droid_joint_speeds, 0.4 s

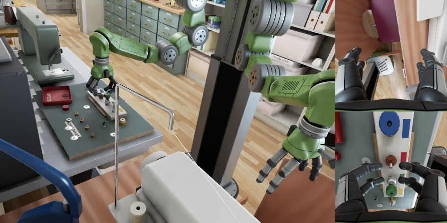R joints 11 -19 66 63 125 141 -65, 466 -274 73, 0 -1 -100, -100 2 0, 32, tips 18 -24 131, 18 24 131, -18 23 130, -18 -24 130. L joints 53 -17 92 41 113 156 -135, 333 526 181, 0 0 -100, 96 -28 0, 126, tips 18 74 147, 18 -74 147, -18 -74 147, -18 74 147. Torso joints 677. Base. Camera 904 660 625, -58 -63 -52, -78 61 12

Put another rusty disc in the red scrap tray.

[0.00, 0.04, -0.16, 0.04, 0.11, -0.15, 0.11, 0.75, 0.000, 0.000, 0.000, 0.000, 0.000, 0.000, 0.000, 0.000, 0.000, 0.000, 0.000, 0.000, 0.00, 0.00, 0.00, 0.00, 0.00, 0.00, 0.00, 0.00, 0.000, 0.000, 0.000, 0.000, 0.000, 0.000, 0.000, 0.000, 0.000, 0.000, 0.000, 0.000, 0.000, 0.000, 0.000, 0.000]
